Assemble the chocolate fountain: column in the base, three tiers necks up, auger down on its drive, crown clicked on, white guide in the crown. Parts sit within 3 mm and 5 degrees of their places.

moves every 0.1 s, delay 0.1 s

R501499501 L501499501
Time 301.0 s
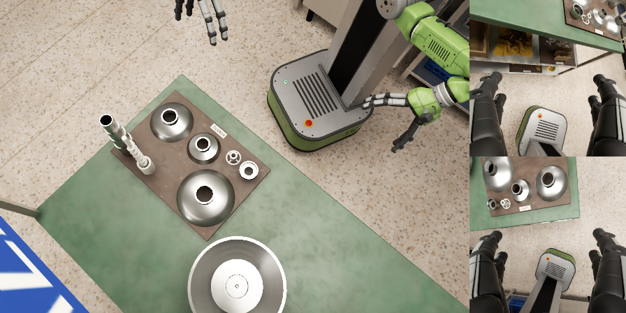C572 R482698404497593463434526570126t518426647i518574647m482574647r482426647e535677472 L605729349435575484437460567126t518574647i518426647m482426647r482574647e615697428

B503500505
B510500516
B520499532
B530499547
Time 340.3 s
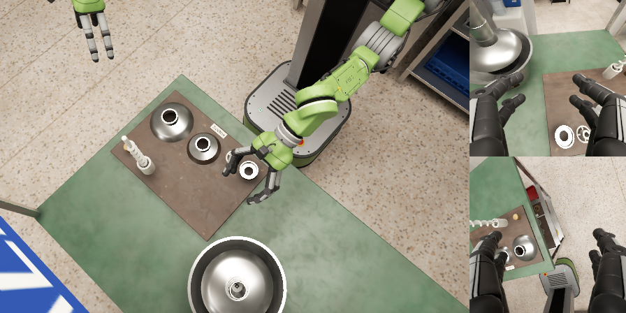C572 R415698394488593465454526585126t518426647i518574647m482574647r482426647e483676445 L508711304441562449436502577070t519543646i518457647m482457647r482543646e595698390

L474518545503509498500
L472517543502509498500
L471518542502509498500
L470517541502509498500
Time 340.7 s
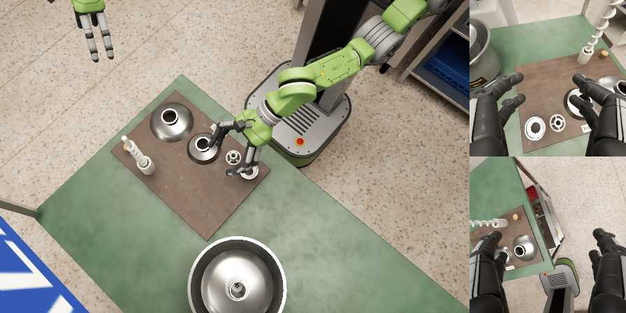C572 R415698394488593465454526585126t518426647i518574647m482574647r482426647e483676445 L497719324437566459447502585070t519543646i518457647m482457647r482543646e595699395

L469517540502508498500
L467517538502508499500
L465517537502508499500
L464517536502508498500
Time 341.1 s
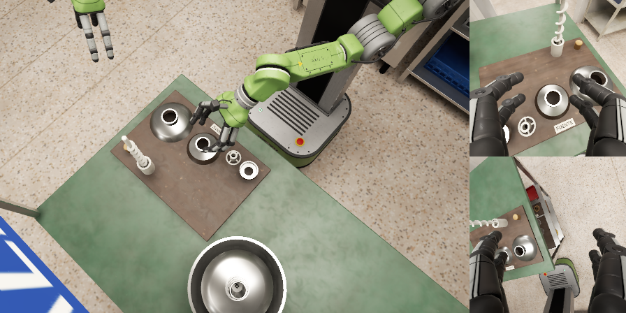C572 R415698394488593465454526585126t518426647i518574647m482574647r482426647e483676445 L483726341435568468457501590070t519543646i518457647m482457647r482543646e591700396

L463516535502508498500
L464515532502508499500
L467514529501507499500
L475510522501505499500
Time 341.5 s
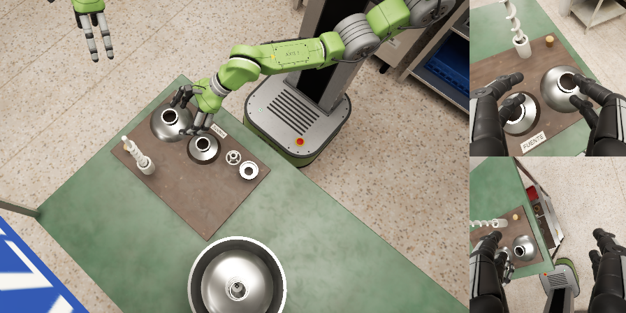C572 R415698394488593465454526585126t518426647i518574647m482574647r482426647e483676445 L467734356434571477468501595070t519543646i518457647m482457647r482543646e581699396

L484506515501504500500
L493503507
hold
hold
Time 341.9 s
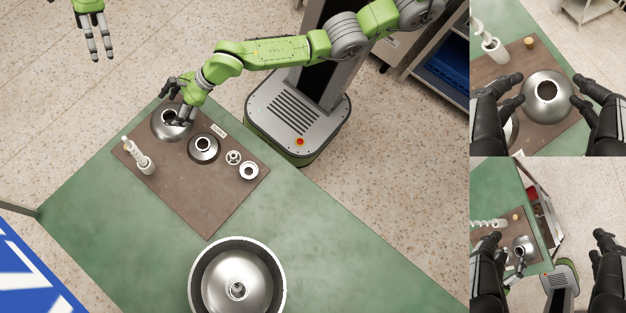C572 R415698394488593465454526585126t518426647i518574647m482574647r482426647e483676445 L458738364433572481473500596070t519543646i518457647m482457647r482543646e575698396

hold
hold
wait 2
L501499499
hold
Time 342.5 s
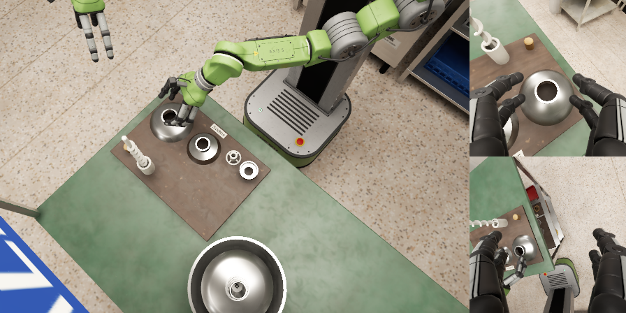C572 R415698394488593465454526585126t518426647i518574647m482574647r482426647e483676446 L458738364433572481473500596070t519543647i518457647m482457647r482543646e575698396

hold
L502500500
hold
L500502500
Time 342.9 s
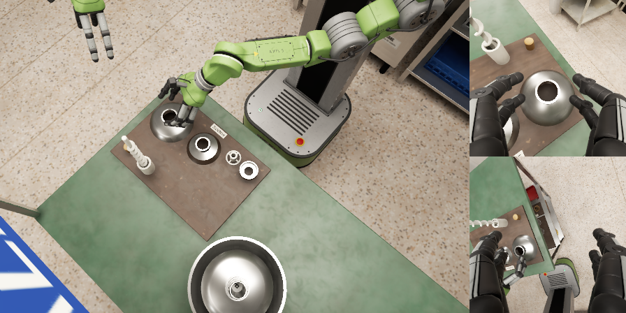C572 R415698394488593465454526585126t518426647i518574647m482574647r482426647e483676445 L458738363433572482473500596070t519543646i518457647m482457647r482543646e575698395

L498507499
L495512498
L493514498
L493513498
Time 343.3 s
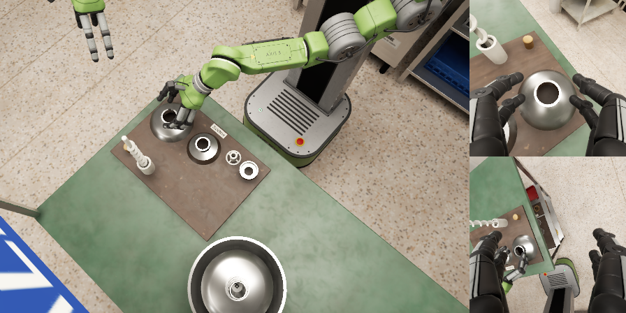C572 R415698394488593465454526585126t518426647i518574647m482574647r482426647e483676445 L456742363433572482473500596070t519543646i518457647m482457647r482543646e573698395

L495510498
L498506499
hold
hold
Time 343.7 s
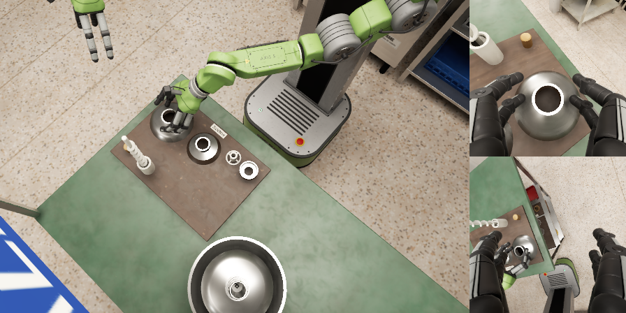C572 R415698394488593465454526585126t518426647i518574647m482574647r482426647e483676445 L454746362433572482473500596070t519543646i518457647m482457647r482543646e571698394

hold
hold
Lm500509500r500491500
Lm500510501r500490501
Lm500515498r500485498
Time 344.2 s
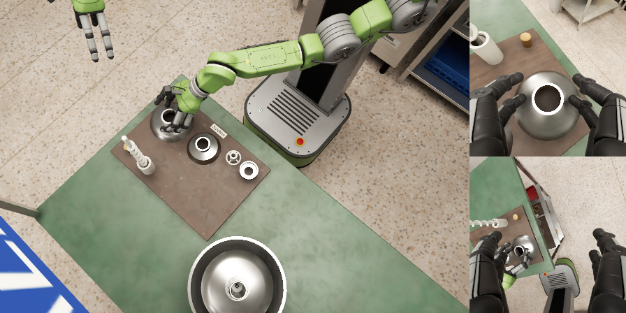C572 R415698394488593465454526585126t518426647i518574647m482574647r482426647e483676446 L454746362433572482473500596070t519543647i518457647m482461647r482539647e571698394

Lm500515498r500485498
Lm500515497r500485497
Lm500515496r500485496
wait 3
L502488500
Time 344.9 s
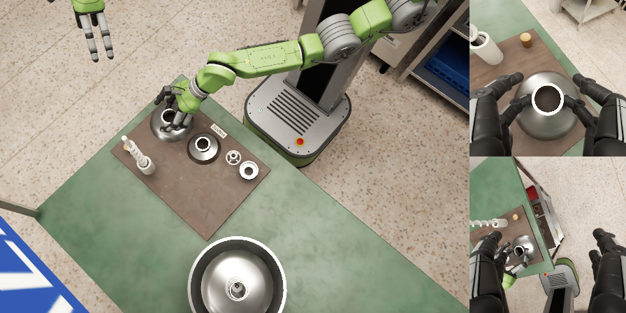C572 R415698394488593465454526585126t518426647i518574647m482574647r482426647e483676446 L454746362433572482473500596070t519543647i518457647m482471646r482530646e571698394

L502475499
L504460493
L508453485500499500500
L511454477500496500500
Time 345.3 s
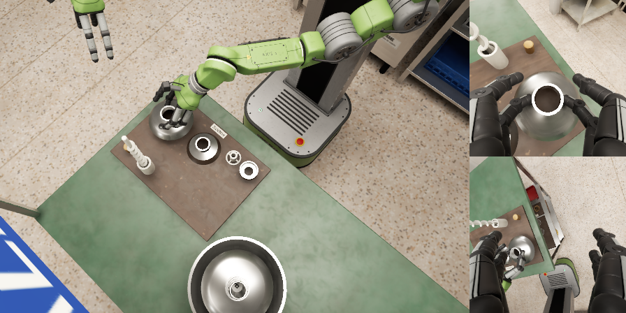C572 R415698394489593465454526585126t518426647i518574647m482574647r482426647e483676445 L454737361433572481473500596070t519543647i518457647m482471646r482530646e571696394

L514460470500492500500
L516464465500491500500
L518463462500492500500
L519463461500492500500
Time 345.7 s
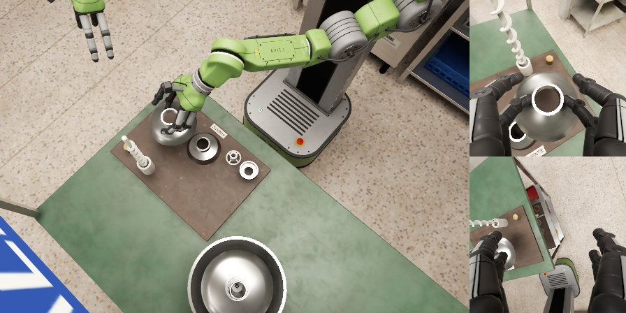C572 R415698394488593465454526585126t518426647i518574647m482574647r482426647e483676446 L460720349435572475465500594070t519543647i518457647m482471646r482530646e571691391

L519463461500491500500
L518464461500491500500
L519464460500491500500
L520467459500491499500
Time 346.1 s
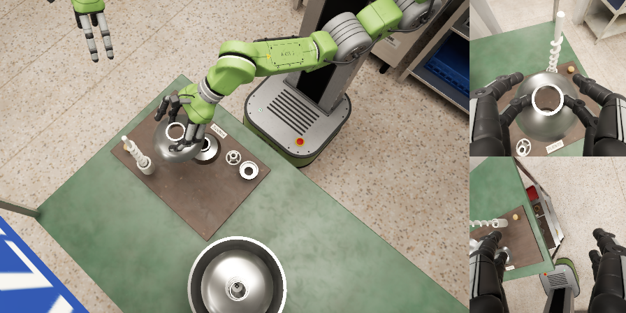C572 R415698394488593465454526585126t518426647i518574647m482574647r482426647e483676446 L467705331438572468453499589070t519543647i518457647m482471646r482530646e571686385

L520468459500491499500
L520468458499491500500
L520470458499491500500
L521471457500491500500
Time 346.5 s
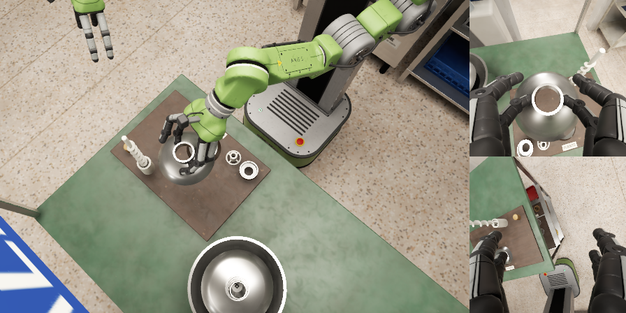C572 R415698394488593465454526585126t518426647i518574647m482574647r482426647e483676446 L475692313443572460442500582070t519543647i518457647m482471646r482530646e569678378

L521472456500492500500
L522474456500492500500
L522475456499493500500
L522476455499493500500
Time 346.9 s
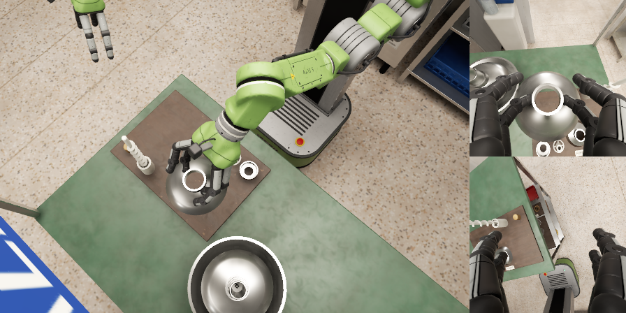C572 R415698394488593465454526585126t518426647i518574647m482574647r482426647e483676446 L483680294448572454433499574070t519543647i518457647m482471646r482530646e567670369

L522477454500492500500
L523478454500492500500
L523480454499493500500
L523481453499493500500
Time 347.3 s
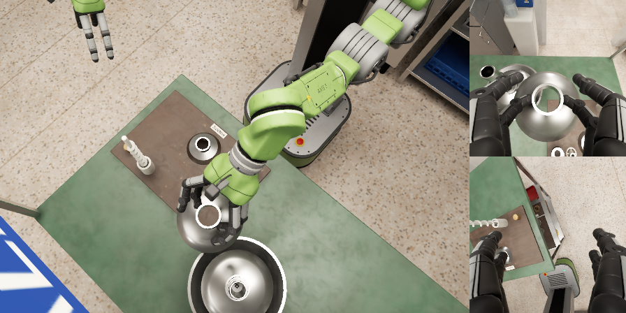C572 R415698394488593465454526585126t518426647i518574647m482574647r482426647e484676446 L492671274454573449425499567070t519543647i518457647m482471646r482530646e567660358

L522483453499492501500
L522487455499491501500
L521495459499491500500
L516510468499494500500
